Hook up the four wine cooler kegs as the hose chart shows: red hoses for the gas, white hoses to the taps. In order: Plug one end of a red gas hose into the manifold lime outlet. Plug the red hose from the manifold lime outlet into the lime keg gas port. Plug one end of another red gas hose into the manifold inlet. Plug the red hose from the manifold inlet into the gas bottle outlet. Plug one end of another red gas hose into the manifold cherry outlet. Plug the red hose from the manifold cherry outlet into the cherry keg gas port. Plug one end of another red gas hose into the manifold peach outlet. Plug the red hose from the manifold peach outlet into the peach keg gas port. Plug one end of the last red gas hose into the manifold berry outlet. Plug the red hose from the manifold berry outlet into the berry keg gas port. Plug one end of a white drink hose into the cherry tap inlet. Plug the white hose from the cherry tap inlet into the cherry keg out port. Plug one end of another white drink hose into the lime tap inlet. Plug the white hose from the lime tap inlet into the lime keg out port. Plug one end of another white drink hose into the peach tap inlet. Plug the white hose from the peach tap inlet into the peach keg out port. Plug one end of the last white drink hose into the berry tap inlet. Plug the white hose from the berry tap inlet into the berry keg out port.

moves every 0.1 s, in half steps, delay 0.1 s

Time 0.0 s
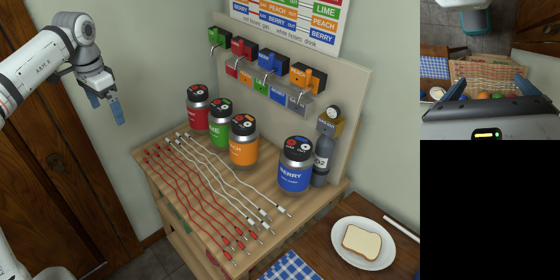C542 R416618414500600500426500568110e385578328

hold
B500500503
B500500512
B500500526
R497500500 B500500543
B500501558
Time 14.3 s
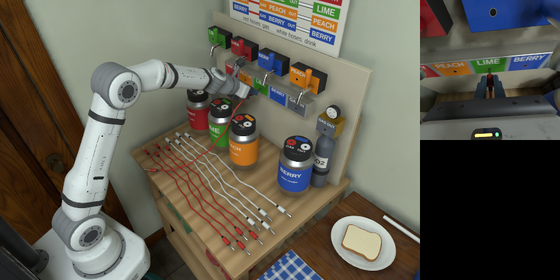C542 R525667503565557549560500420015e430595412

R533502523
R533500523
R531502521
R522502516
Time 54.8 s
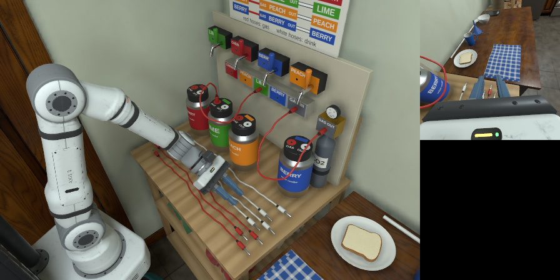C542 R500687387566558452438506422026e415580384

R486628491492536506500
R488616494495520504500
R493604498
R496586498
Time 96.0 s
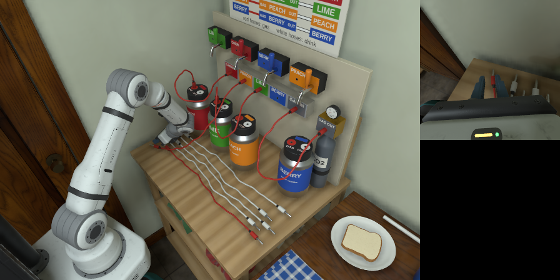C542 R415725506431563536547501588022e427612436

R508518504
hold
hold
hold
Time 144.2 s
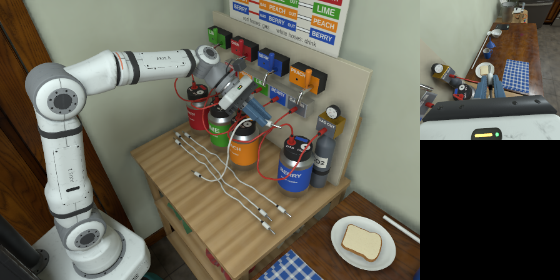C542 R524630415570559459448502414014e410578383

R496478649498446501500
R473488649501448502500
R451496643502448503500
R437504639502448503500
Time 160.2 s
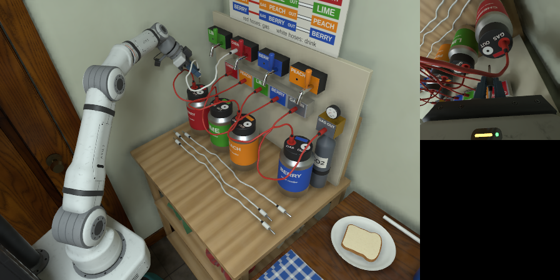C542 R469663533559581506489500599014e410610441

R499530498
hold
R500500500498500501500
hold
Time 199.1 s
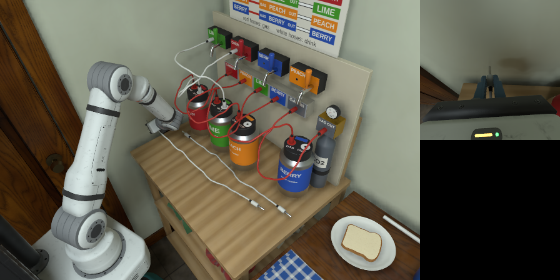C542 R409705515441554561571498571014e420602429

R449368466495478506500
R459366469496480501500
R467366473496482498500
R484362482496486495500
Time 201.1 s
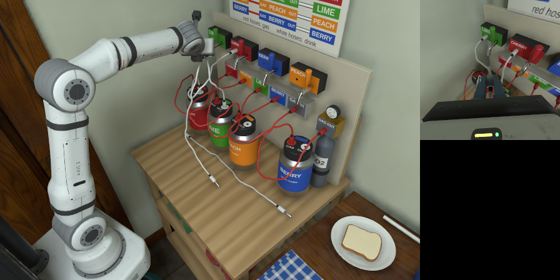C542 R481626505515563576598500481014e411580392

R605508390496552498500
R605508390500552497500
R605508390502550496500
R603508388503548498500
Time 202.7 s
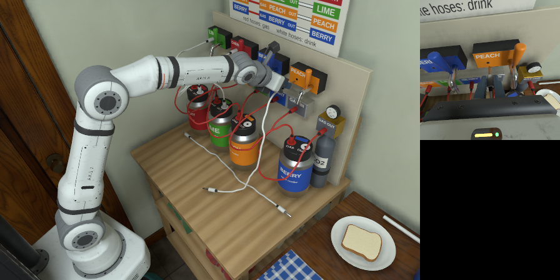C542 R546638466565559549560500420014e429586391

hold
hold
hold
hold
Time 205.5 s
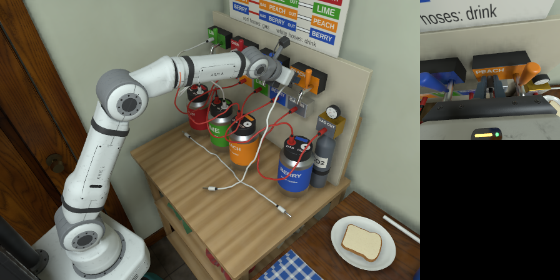C542 R554638473565558549560500420014e438592397

R497502500
R496502498
hold
R496502498
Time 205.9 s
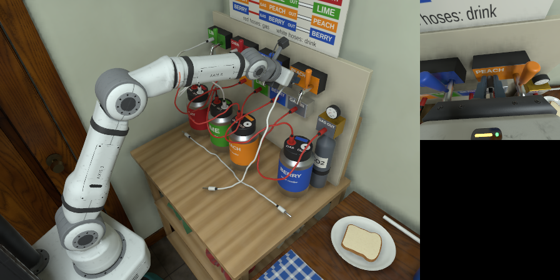C542 R554638473566557549559500420014e437592396

hold
R500498500500500500500
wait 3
R499500498500500500516
hold
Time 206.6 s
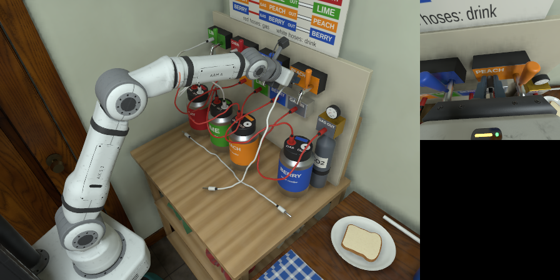C542 R554638473566557549559500420014e437592396

hold
hold
R499498498
R482484486
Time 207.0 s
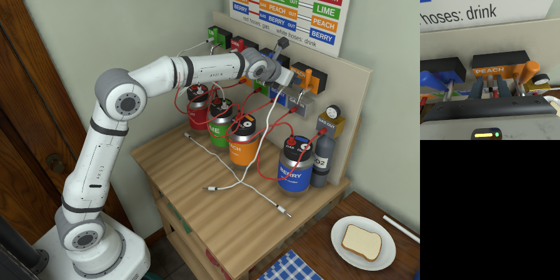C542 R554638473566557549559500420030e437592396

R458464472
R434442453
R419434441
R409438434489490496500
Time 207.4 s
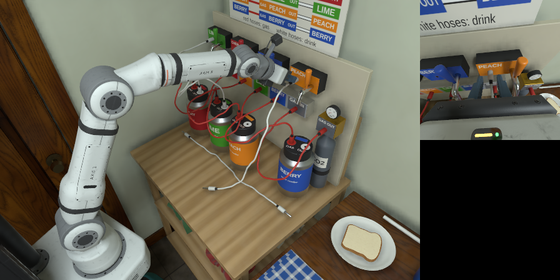C542 R544630466566556549559500420030e424583388

R401446432476478488505
R391462433465468484500
R383482433459460483500
R377498435457456483500
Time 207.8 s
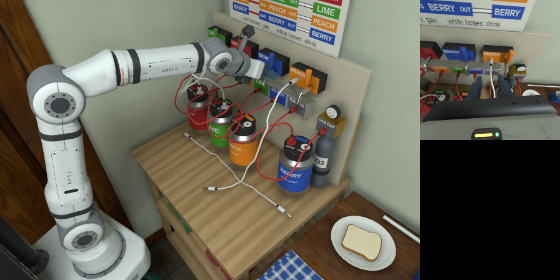C542 R523620452564559550571480432035e403576375

R374510437457454483500
R374526440456452486500
R378544442459450489500
R391572450460446493500
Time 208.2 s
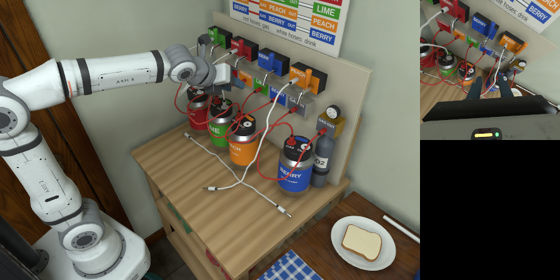C542 R500622440556566550583457463035e387575366

R405598462459444499500
R427622473459442506500
R443634481461440512500
R457642490465438517500
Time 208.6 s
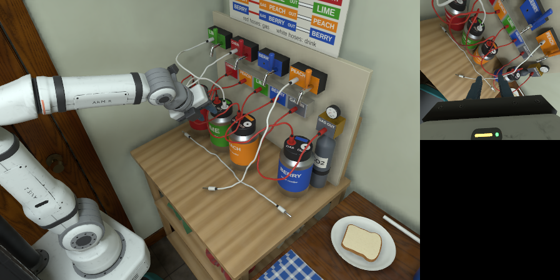C542 R480641432539578549587451510035e377576362

R466642495469438521500
R473642498477436525500
R476642498483436528500
R474638499492436529500
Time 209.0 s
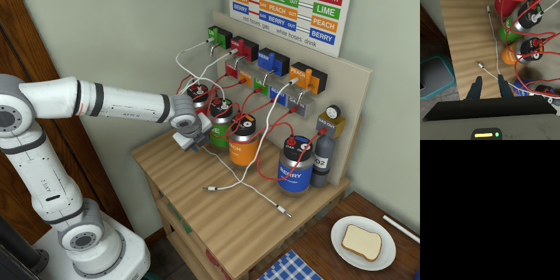C542 R473670430506591540576470557035e395575370

R474636499497438530500
R477632500505440529500
R481626502509444528500
R497610510510460520500
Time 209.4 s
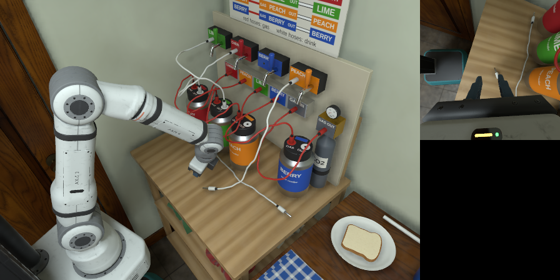C542 R468699430470590533548485586035e424583383

R515592519508476511500
R535576529
R547566535501496502500
R547554535
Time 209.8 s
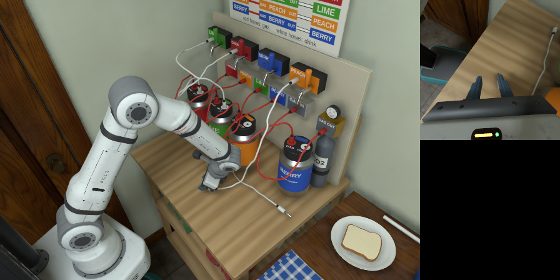C542 R472721435454584530531484594035e449600395

R537544529
R522526516
R509510506
hold
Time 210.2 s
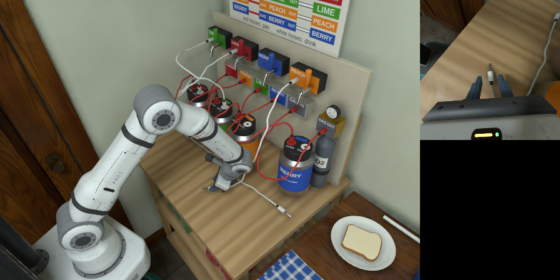C542 R478729440454584529530484594035e455606399

hold
R490516507500500497500
R481534512499498496500
R486542511
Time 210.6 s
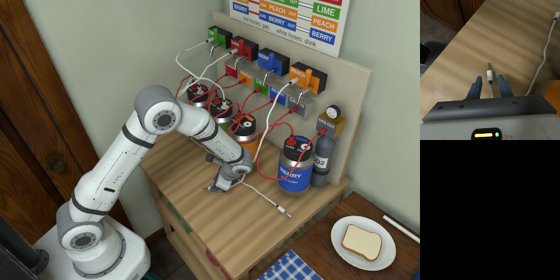C542 R478730440455584530530483594035e455606399

R498536507
R502522503
hold
hold
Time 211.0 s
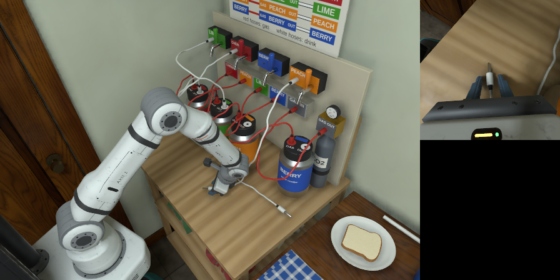C542 R476737442455585529529483594035e457610402

R500498500500500500464
hold
R500500500
hold
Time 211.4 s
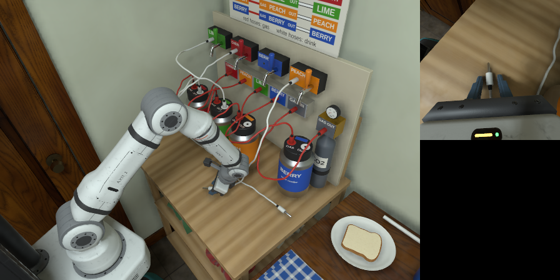C542 R476737442455585529529483594028e457610402

hold
hold
hold
hold
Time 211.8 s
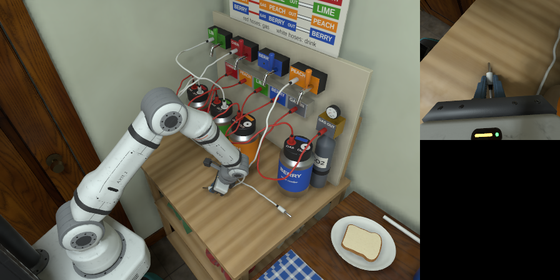C542 R476737442455585529529483594014e458610402

hold
hold
R499466498
R496432495
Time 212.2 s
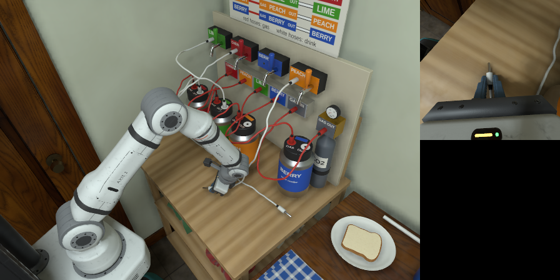C542 R476737442455585529529483594014e458610402

R481402485494504502500
R463390475488508507500
R458378482484510505500
R461370495481510502500
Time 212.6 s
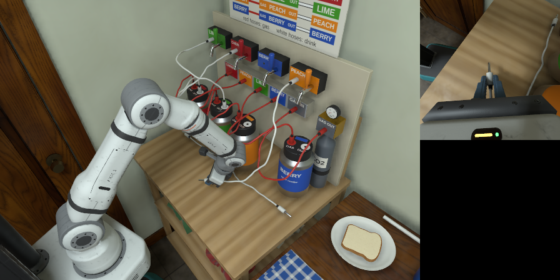C542 R473720439455585527532488594014e447598397

R468368514480508497500
R475370529481506492500
R481370537483506488500
R484370542483508485500
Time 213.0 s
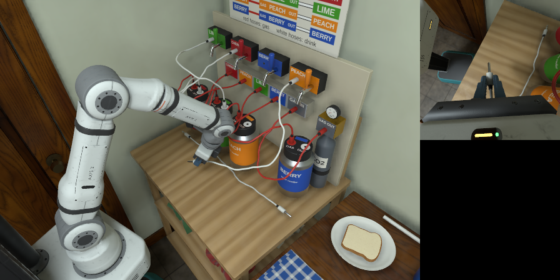C542 R465689442460590516539500592014e423583390

R488372547485510484500
R488374550485510481500
R488374550487512480500
R491374547490516477500
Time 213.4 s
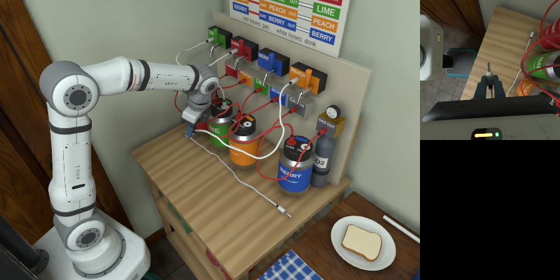C542 R463666450471595509544505590014e413580388

R508374550493522478500
R529380551495526474500
R569402548500516460500
R607428542502502443500
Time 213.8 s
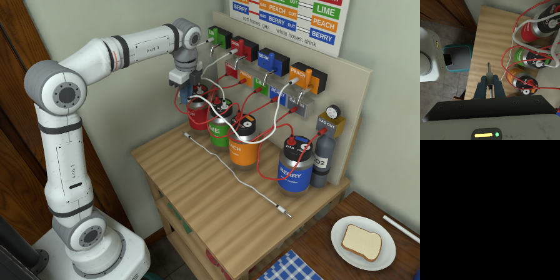C542 R464640460489599506558501582014e408579388

R636456530499490436500
R651480523492484433500
R655498518485480438500
R645512515481478442500
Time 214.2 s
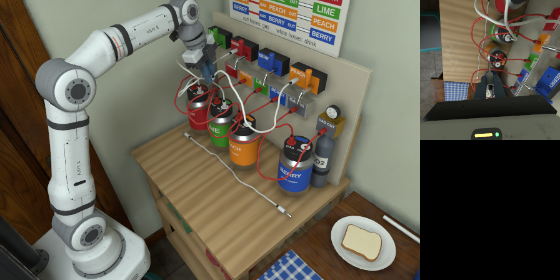C542 R493629468535593504548478585014e414582396

R620538509475476451500
R592562505469474463500
R557580502467472473500
R530586500467470480500
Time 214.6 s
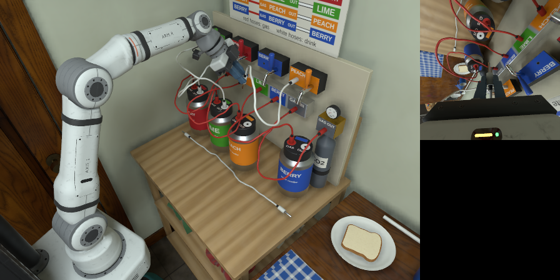C542 R516637470562578497527483595014e419586402

R509586498470470487500
R503584498477476493500
R502586499485486497500
R500586500
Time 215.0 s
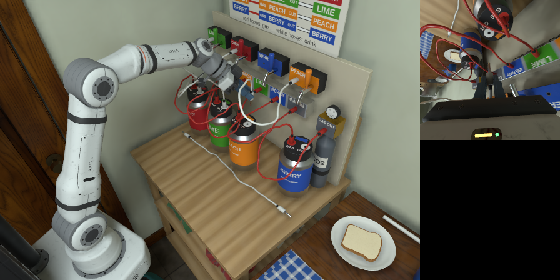C542 R518652469569572495509498600014e420587404

R497580500
R497572500
R494548505
R490522513
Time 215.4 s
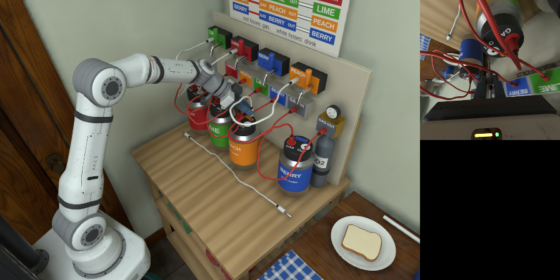C542 R518669470570571494507501600014e423590408

R487504515
R487500515
R493500510
hold
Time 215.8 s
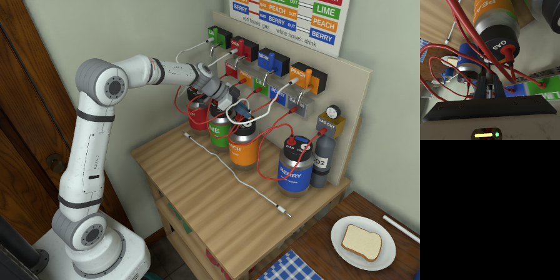C542 R516672473570571494507501600014e423591410

hold
hold
hold
hold
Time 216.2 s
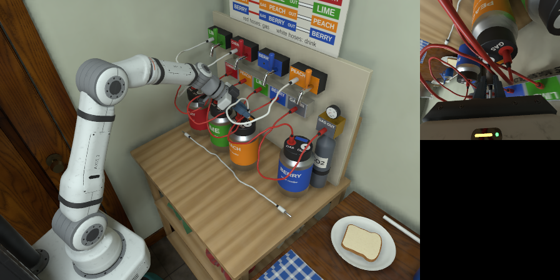C542 R516672473570571494507501600014e423591410

hold
R499498498501500502500
hold
R499502498501500502500
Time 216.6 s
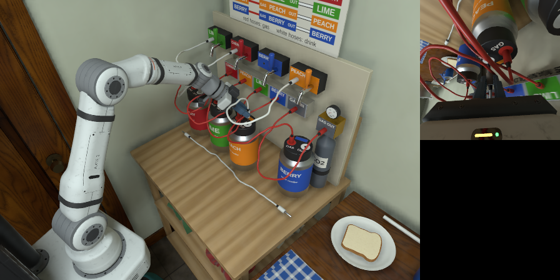C542 R516672473569572495507501600014e423591410

R500510500
R500516500
R500516500
hold
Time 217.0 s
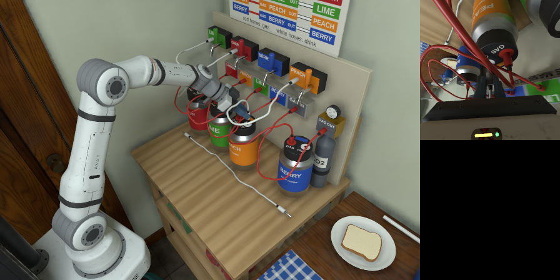C542 R516674473569572495507500600014e423591410

R500504500
hold
hold
hold
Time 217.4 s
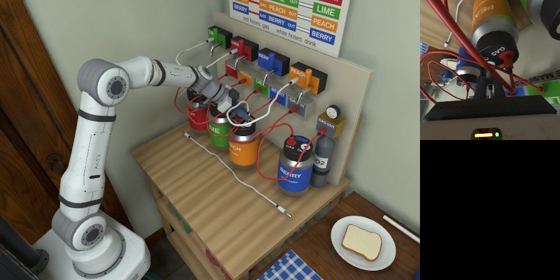C542 R516675473569572495507500600014e424591411

R500510500
R500520500
R500528500
R500536500
R500538500
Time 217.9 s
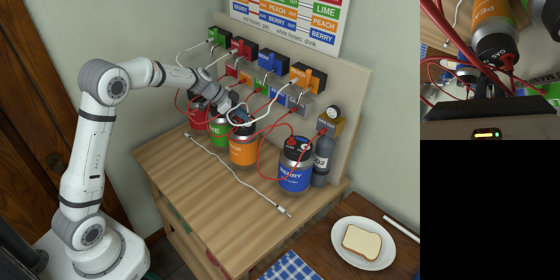C542 R515677473570571495507500600014e424592412

R500540500
R500538500
hold
R502510499
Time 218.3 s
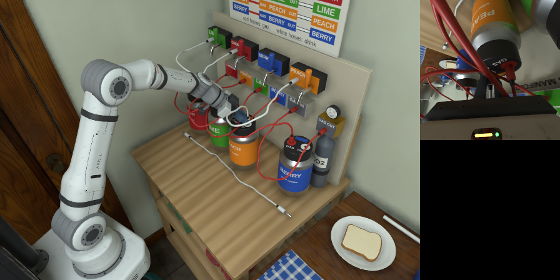C542 R515680473571571495507500600014e425593413

R500502500
R500500500
hold
hold
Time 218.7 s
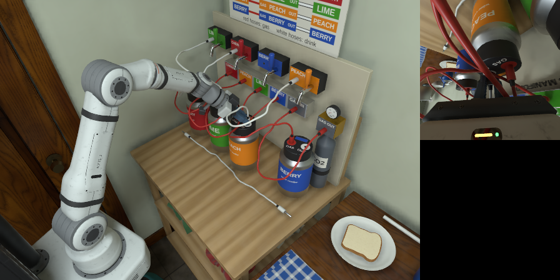C542 R515680473570572495507500600014e425593412

hold
R500500500500498503516
hold
hold
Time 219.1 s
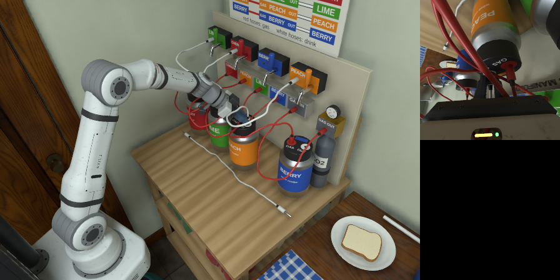C542 R516680473569572495507500600017e425593412

hold
hold
R500482500
R500448500
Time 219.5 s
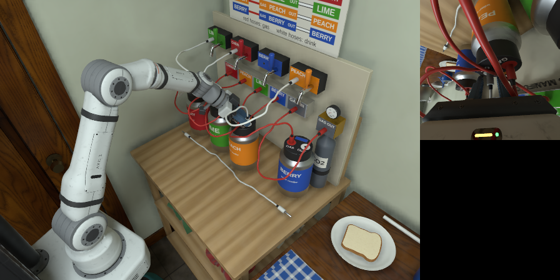C542 R515680473569572496506500600030e425593412

R497414500
R493392498500502500500
R480382497496494495500
R464378495490482490500
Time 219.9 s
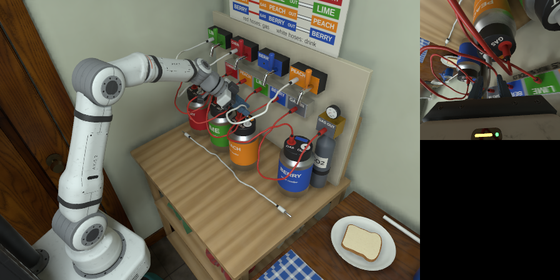C542 R515665473569572495506500600030e421589408

R446376488482470483500
R438376485479464479500
R438392462473464478500
R443416428467468480500
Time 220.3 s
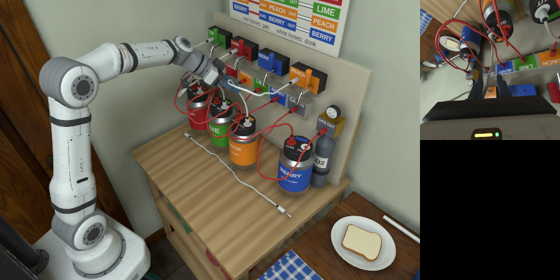C542 R505639471576565502488511599030e409581395

R453450392461476482500
R466482373456482486500
R477510364453486491500
R483526362448488494500
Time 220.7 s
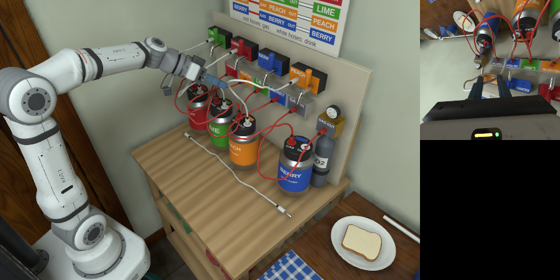C542 R494628448584554501472543586030e392575371

R485546368444488500500
R489568377440490503500
R496592392436490509500
R502610410432488517500
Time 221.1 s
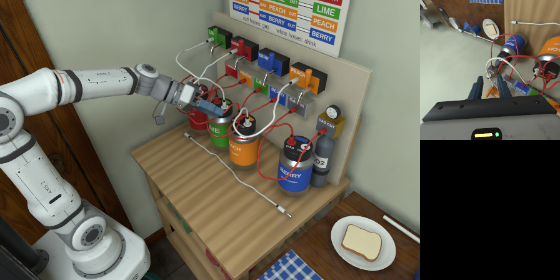C542 R491636424585551489466570563030e386575363

R507624427430484523500
R509632440428482527500
R511634452430480531500
R511634459433478534500
